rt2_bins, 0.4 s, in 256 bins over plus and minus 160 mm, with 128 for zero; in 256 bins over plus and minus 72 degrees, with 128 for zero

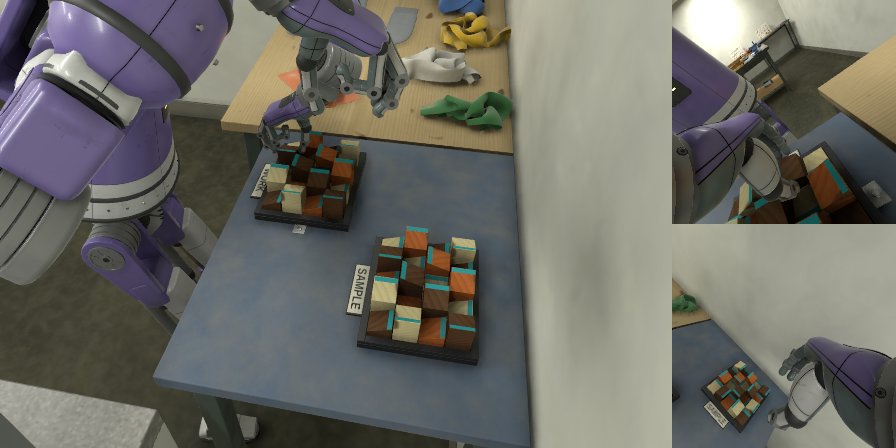R 335 -300 410, 1 0 -100, 100 0 1, 51, tips 15 14 124, 24 80 126, 6 80 125, -10 40 66. L 241 80 69, 0 1 -100, 97 -23 0, 40, tips 15 -19 125, 24 -73 126, 7 -74 126, -10 -43 56. Base. Camera 298 -804 730, 3 70 -71, 100 -5 -1

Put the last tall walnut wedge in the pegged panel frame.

0 128 128 128 128 128 128 120 128 128 128 128 128 128 128 128 128 128 128 128 115 135 172 128 128 128 96 128 134 128 128 121 128 128 121 128 128 129 134 128 128 128
